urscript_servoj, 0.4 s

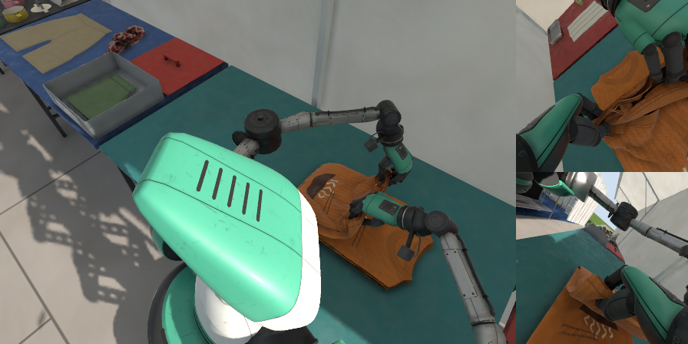R joints 92 39 -81 98 131 -55 -60, 455 41 130, -9 37 -93, -21 90 38, 2, tips 14 42 122, 22 58 127, 5 59 127, -13 51 122, -28 51 109. L joints 106 26 -87 63 106 -78 -40, 623 98 129, -6 23 -97, -25 94 24, 1, tips 22 -43 123, 21 -62 127, 3 -56 125, -13 -51 121, -27 -52 109. Torso joints 179. Base. Camera 3 -200 902, 33 54 -77, 83 -56 -5
servoj([1.6102, 0.6876, -1.4176, 1.7175, 2.2831, -0.9604, -1.0396]) # right
rq_move(250) # right
set_thumb([0.014, 0.042, 0.122]) # right
set_index([0.022, 0.058, 0.127]) # right
set_middle([0.005, 0.059, 0.127]) # right
set_ring([-0.013, 0.051, 0.122]) # right
set_little([-0.028, 0.051, 0.109]) # right
servoj([1.8512, 0.4589, -1.5267, 1.0910, 1.8470, -1.3555, -0.6922]) # left
rq_move(251) # left
set_thumb([0.022, -0.043, 0.123]) # left
set_index([0.021, -0.062, 0.127]) # left
set_middle([0.003, -0.056, 0.125]) # left
set_ring([-0.013, -0.051, 0.121]) # left
set_little([-0.027, -0.052, 0.109]) # left
set_torso([0.179])
set_base([0.000, 0.000, 0.0000])

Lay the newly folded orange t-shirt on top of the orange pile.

servoj([1.5394, 0.7333, -1.3928, 1.7023, 2.3092, -0.9826, -1.1310]) # right
rq_move(255) # right
set_thumb([0.021, 0.079, 0.100]) # right
set_index([0.019, 0.029, 0.113]) # right
set_middle([0.005, 0.044, 0.119]) # right
set_ring([-0.012, 0.050, 0.122]) # right
set_little([-0.027, 0.052, 0.109]) # right
servoj([1.8378, 0.3526, -1.5532, 0.9965, 1.8100, -1.3645, -0.6834]) # left
rq_move(255) # left
set_thumb([0.022, -0.081, 0.099]) # left
set_index([0.019, -0.033, 0.114]) # left
set_middle([0.004, -0.044, 0.119]) # left
set_base([0.000, 0.000, -0.0002])
